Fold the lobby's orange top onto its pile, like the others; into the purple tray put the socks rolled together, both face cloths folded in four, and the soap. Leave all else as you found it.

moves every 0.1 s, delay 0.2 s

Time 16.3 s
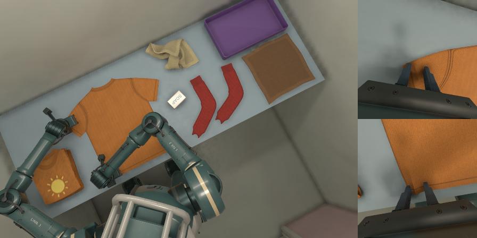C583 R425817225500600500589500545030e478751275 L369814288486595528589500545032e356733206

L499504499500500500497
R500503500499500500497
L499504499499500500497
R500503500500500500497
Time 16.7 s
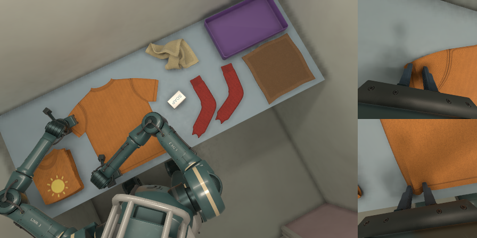C583 R425817225500600500589500545024e478751275 L369814288486595528589499545026e356733206

L500504499499500500497
R499503500500500500497
L500504499500500500497
R500502500500500500497
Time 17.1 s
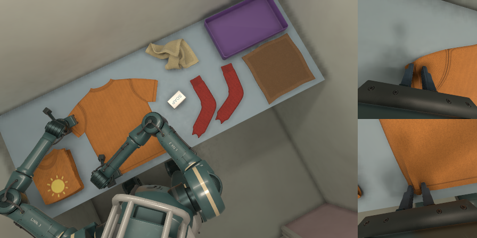C583 R425817225501600500589499545019e477751275 L369814288486595528589500545021e356733206

L499504499499500500497
R500503500500500501497
L499505499500500500497
R500503500499500500497
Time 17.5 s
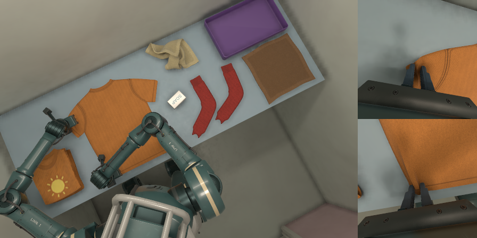C583 R425817225500600501589500545014e478751275 L369814288486595528590500545016e356733206

L499504499499500500497
R500503500500500500497
L499504499499499500497
R500503500500500500497
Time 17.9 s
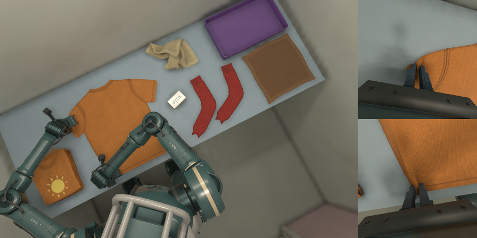C583 R425817225500600500589500545009e478751275 L369814288487595528590500544011e356733206

L500504499500500500497
hold
L499505499
hold
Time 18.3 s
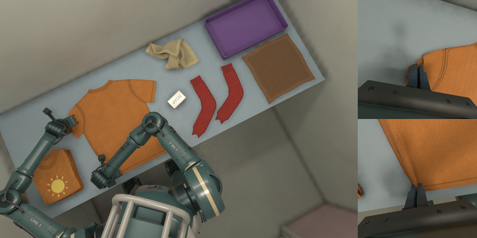C583 R424817225500600500589500545005e478751275 L369814288486595528589499545004e356733206

R500503500500500500507 L499504499
L499504499499500500507
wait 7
L499505499
hold
L499504499
hold
hold
hold
R501500501499500501504 L502499500499500501504
R501498501498500502500 L504493502499500502500
R502494501497500504500 L508485505499500502500
R503491501497500505500 L511479506498500503500
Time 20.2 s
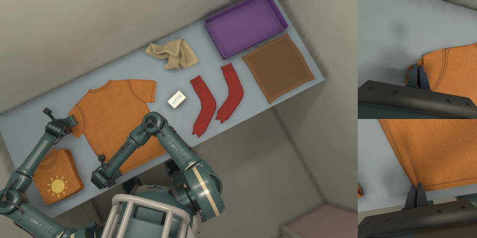C583 R425816225499600500589501545004e479751276 L370814287486595527589501545004e356732207

R504490502497500506500 L513478507498500503500
R504490502497500506500 L515480508498500503500
R504491503497500506500 L516482508498500504500
R504492503497500506500 L517483509498500504500
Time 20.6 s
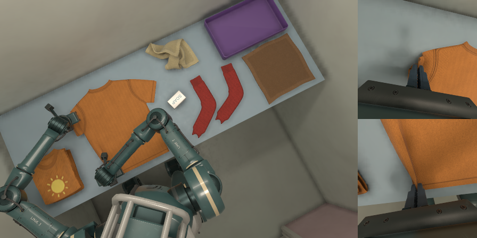C583 R426813226491599495589510545004e484750280 L375805290482595525589505545004e359728211

R504493503497500506500 L518485510499500503500
R505494502497500505500 L519487510499499503500
R505495502497500505500 L520489511498500503500
R505496503497500506500 L521491511498500503500
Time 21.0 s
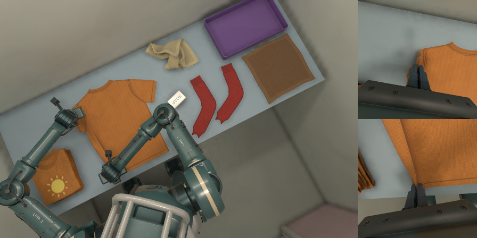C583 R428809227482598491587520544004e491751284 L382798294477595523589511545004e364724218

R505497503497500506500 L521494511498500503500
R505497503497500506500 L521496511499500504500
R505498503497500506500 L522499511499500504500
R505499503497500506500 L522502511499500503500
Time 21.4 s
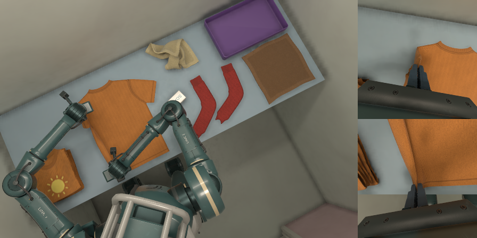C583 R430807228474596487585529543004e498752287 L392795299472594520588517544004e372723226

R506501503497500505500e518502505 L521505511498500503500
R505502503497500505500e519502505 L520506511498500503500
R505502502496500506500e520505503 L520508511499500504500
R505503502496500506500 L520511510499500504500
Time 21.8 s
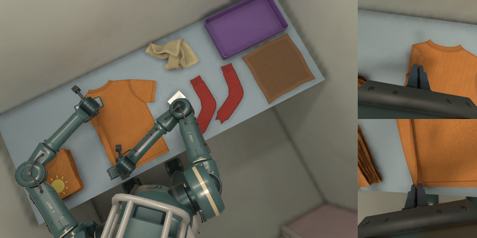C583 R432807229466592483582538542004e506753289 L401796304468593518587522544004e382725233

R504504502497500506500 L518513509498500503500
R504505502497500506500 L516514509498500503500
R504505502497500506500 L515516508499500503500
R504505502497500506500 L515517507499501503500
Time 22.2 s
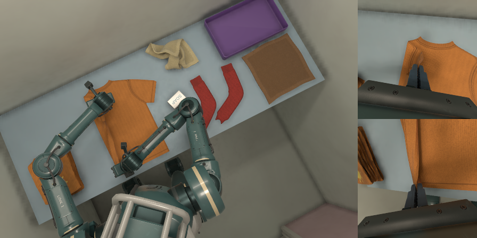C583 R434809230458588478578548540004e515756290 L409800308463592515586528543004e393729239

R503506501497500505500 L512516506499501503500
R502505501498500504500 L509515505499500503500
R501504501498500504500 L506512504
R501503501 L505508502500500502500
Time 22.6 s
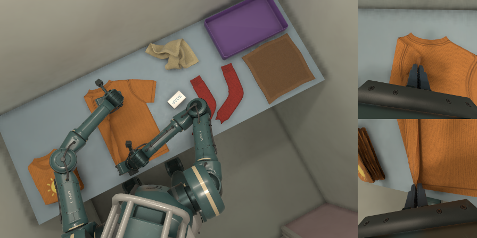C583 R436811231451583474574555537004e522759289 L415808311459590513585532542004e403735242

R500502501499500501500 L503505501
hold
R500500500
hold
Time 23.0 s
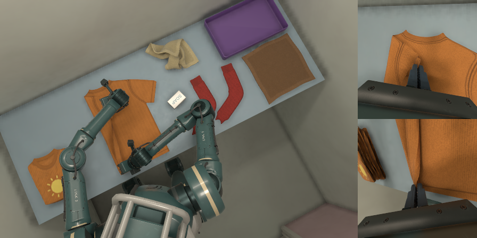C583 R436812231448581473572558537004e525760289 L417811311457589513584534542004e406737242

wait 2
R500499500500500500526 L499499500499500500527
R500497500 L500498500
R501496500 L501498500
R502497501 L502498501
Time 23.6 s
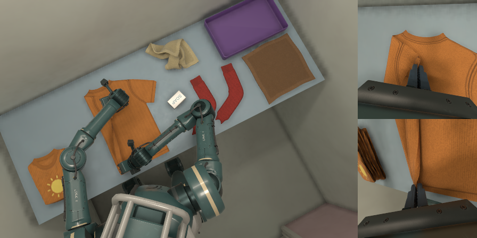C583 R436812231448581473572558536011e525760289 L416811311457589512584535542008e406737242

R505498503 L505497503
R508498504 L508497504
R511500505 L511498506
R514501507e517493502 L515499507
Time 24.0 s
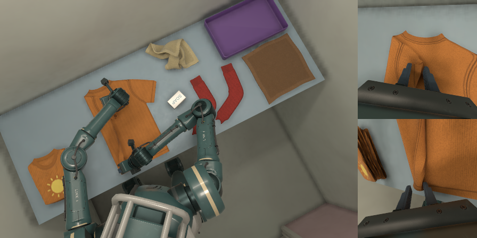C583 R438811232448581473573558536030e527759290 L418810312457589512584535542031e409737243

R517501509e521491502 L518499509501500498500
R520500510e524491501 L519498510502500496500
R520498511e526490500 L520495511504500494500
R521494511e527486500 L521492510505500492500
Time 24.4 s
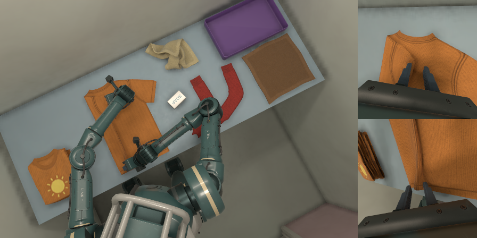C583 R444811235448581473572559536030e536755290 L425809315459590513584533542031e417738244

R525488512 L520486505505500490500
R529483515501500500500 L519481499505500489500
R533478517 L518476492506500488500
R533476516 L516476486506500488500
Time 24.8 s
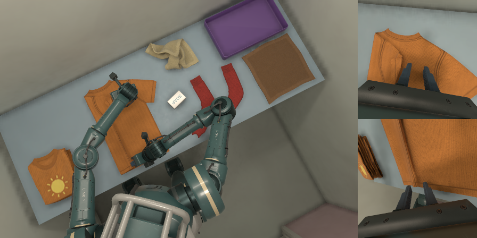C583 R455807240448581473572559536030e550748289 L434804318471594519588519544031e413734244

R521484510 L509484489504500492500
hold
L500500500
R499501500500500499500
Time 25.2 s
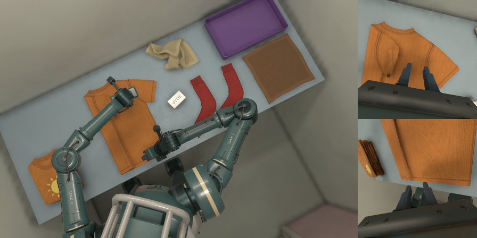C583 R466798245447581473572559536030e563740285 L439796314483595526589503545031e403729242

R500500500
hold
R501500501 L499501500500500500493
R505497505501500499500 L495501498
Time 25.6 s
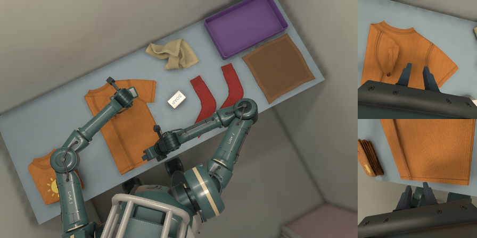C583 R465798245448581473573559536030e563740285 L439796314483595526589503545031e403729242

R510494510502500497500 L490501496499500499500
R514492516504500496500 L484501494499500499493
R517491520505501495500 L481502492499500498500
R518489522506501494500 L479503492499500498494
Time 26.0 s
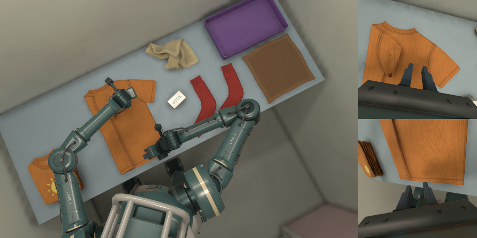C583 R468797248450583475574556537030e567736284 L436796313484596525589503545019e399729241

R518489522506501494500 L480504492499500498500
R517491523505501494500 L480505492499500498497
R515492523505501494500 L480505492
R514494524505501494500e506490495 L479505492499500499497
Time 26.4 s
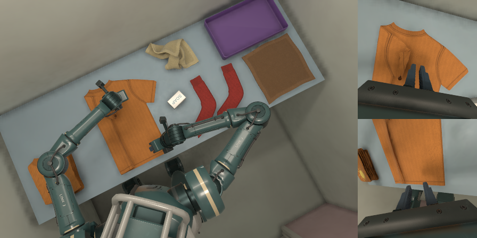C583 R476792258457588483579546540030e573731279 L427798310487596524589501545006e389729237

R513495524505501494500 L479505491
R511497524505501494500 L478507490
R510498524506501494500 L478508490499500500500
R509499524506501494500 L479509491
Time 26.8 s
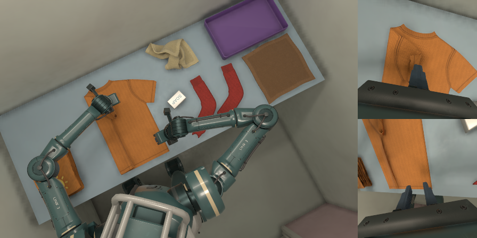C583 R482789268464593490583537542030e575728278 L418800306488596523589500545000e382729233

R508500525506501495500 L482511492
R506501526507501496500 L486514495
R506501527507501496500 L490516498
R505501527507501496500 L495517499
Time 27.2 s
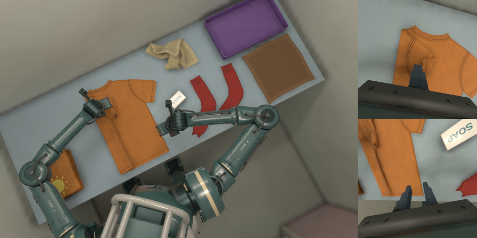C583 R486789278472596498586526544030e575727278 L409804303488597523589500545000e376731229

R503501528507500496500 L500516501
R502501529506500495500 L510510505
R501501530506501495500 L518505510
R501502530507501496500 L522502511
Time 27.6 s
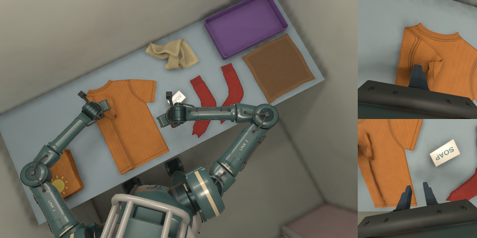C583 R488789290478597508588516546030e573727280 L408811303488597523589501545000e378735230

R499502529507501496500 L521500511
R498503527506501496500 L519499510
R498503525505500497500 L516500508
R498503520504500498500 L512500506
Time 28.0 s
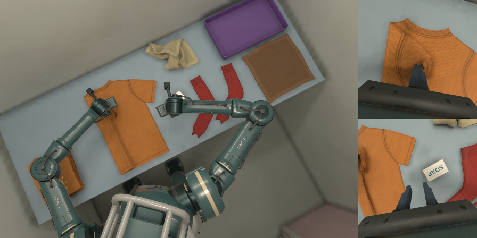C583 R488790303485597517589506545030e569727283 L417812307488597523589501545000e386736235

R498502514503500498500e493495505 L509500505e506501502
R499501507 L505500503e505500503
R500499502501501500500
L500499500
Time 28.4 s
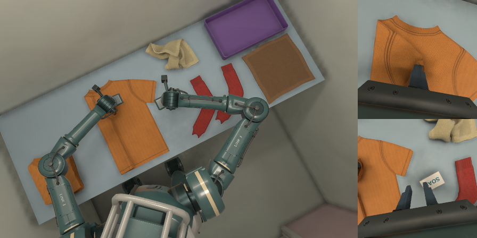C583 R488791311488597522589500546030e566726285 L422812310488597522589500545000e390737237

hold
hold
hold
hold
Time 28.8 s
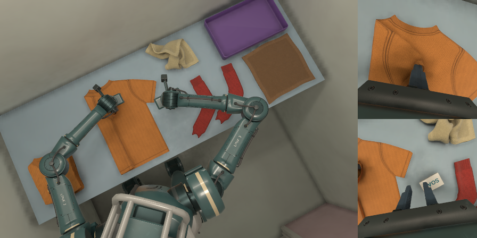C583 R488791311488597523589500545030e566726285 L422812310488597523589500545000e390737237

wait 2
L505501503
L511501506501500500500
L518501508
L521499509
L519492506
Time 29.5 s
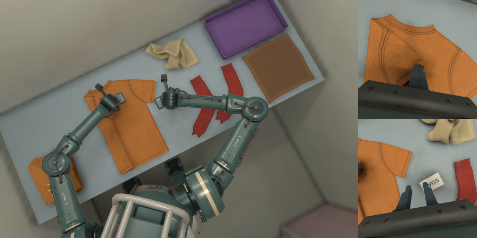C583 R488791311488597523589500545030e566726284 L426812312488597523589500545000e394737238

L515485501
L510480496
L507479493
L505480490
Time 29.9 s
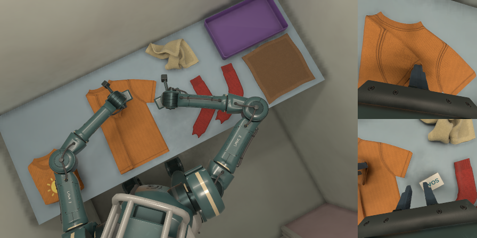C583 R488791311488597523589500545030e566726284 L433807313488597523589500545000e398735240

L504481487
L504482485
L502482483500499500500
L501485482
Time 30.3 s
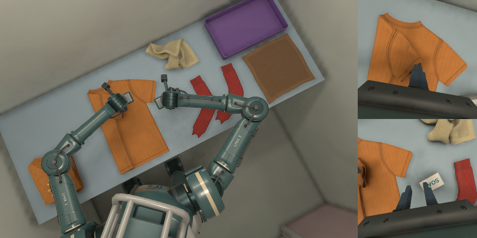C583 R488791311488597523589500545030e566726284 L435798307488596524589500545000e394729239

L500487482
L499490485
L499493488
L499497493
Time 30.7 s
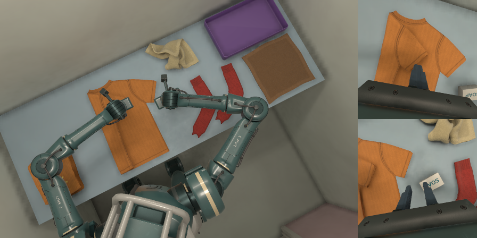C583 R488791311488597523589500545030e566726284 L435792300488596524589500545000e388725236

hold
hold
hold
R494501505501500500504 L507500491498500499536
R488501509 L515501480497500498500
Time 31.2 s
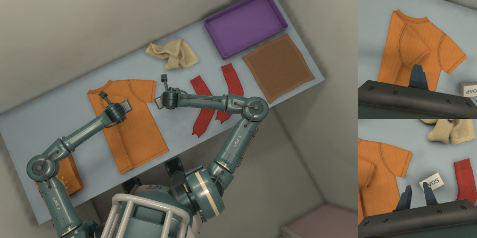C583 R488791311488597523589500545030e566726284 L435791298488596524589500545000e387724236

R483502513 L522501471496500498500
R481504516501499501500 L527501465495500498500
R480506517502499501500 L531502463495501497500
R481507516502500501500 L532503464495500497500
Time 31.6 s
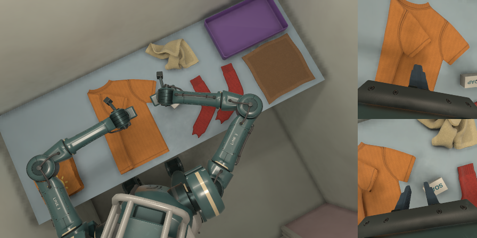C583 R481792316488596524589500545034e560726288 L444792287491598518589500545000e387724236

R482508515 L531504465494500497500
R484509515502500501500 L531504467494500497500
R486510515 L531506469495500498500
R488512514 L531508471495500498500
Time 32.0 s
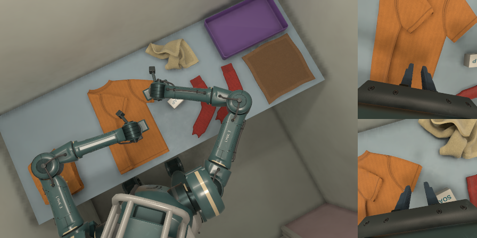C583 R474796324487595527589500545034e551728292 L458793271495599510589500545030e392725238

R489514513 L531514473495500498500
R490517512 L531520475496500498500
R492518511e487506503 L529523478497500498500
R494518509e490504502 L526523482497500498500
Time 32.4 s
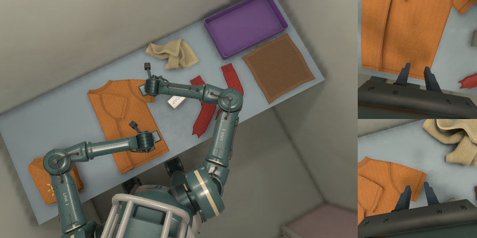C583 R469802329487595527589499545034e545732294 L471799259498600504589500545036e400730241

R495515506 L521519487497500498500
R497511505 L515514491
R498506503 L508508495
hold
